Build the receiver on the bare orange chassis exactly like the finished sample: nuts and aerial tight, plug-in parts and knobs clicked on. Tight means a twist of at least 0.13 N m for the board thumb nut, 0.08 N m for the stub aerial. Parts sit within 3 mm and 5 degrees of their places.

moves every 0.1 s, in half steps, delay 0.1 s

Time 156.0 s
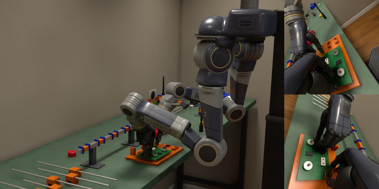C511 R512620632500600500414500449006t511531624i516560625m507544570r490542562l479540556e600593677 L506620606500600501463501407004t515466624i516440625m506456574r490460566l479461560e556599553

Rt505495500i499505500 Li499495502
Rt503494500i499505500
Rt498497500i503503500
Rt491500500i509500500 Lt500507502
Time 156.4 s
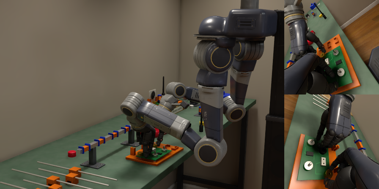C511 R513620631500600500414500449013t516526624i515565625m507544570r490542562l479540556e600593677 L506620607499600501463501407004t515467624i516440625m506456574r490460566l479461560e556599553

Rt486505500i513496500
Rt486507500i512494500
Rt494508500i506492499 Li499494501
Rt503511499i498489497
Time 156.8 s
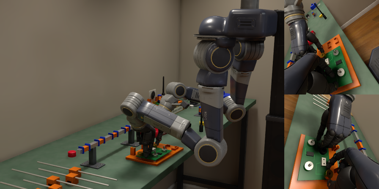C511 R512620632500600500414500449008t501530624i529561625m507544570r490542562l479540556e600593677 L506620607500600501463501407003t515467624i516440626m506456574r490460566l479461560e556599553

Rt510513498i494487496
Rt512509499 Li499494501
hold
Rt511506499i495490496
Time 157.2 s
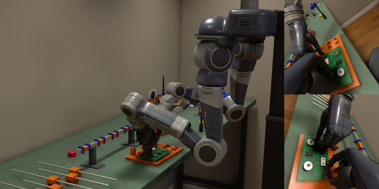C511 R512620632500600500414500449000t504537624i527557625m507544570r490542562l479540556e600593677 L506620606499600501463501407003t515466624i515439625m506456574r490460566l479461560e555599553

Rt511507498i494489495
Rt512507497i494489495
Rt512509497i494489495
Rt513510496i495488495
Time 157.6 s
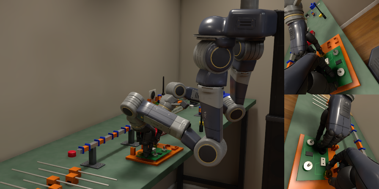C511 R512620632500600500414500449003t507534624i523559625m507544570r490542562l479540556e600593677 L506620606499600501463500407003t515466624i515439625m506456574r490460566l479461560e555599553

Ri496487495 Lt499509501
Rt511513496i498487495 Li499495502
Rt506498500i498501500
Rt504497500i499503500
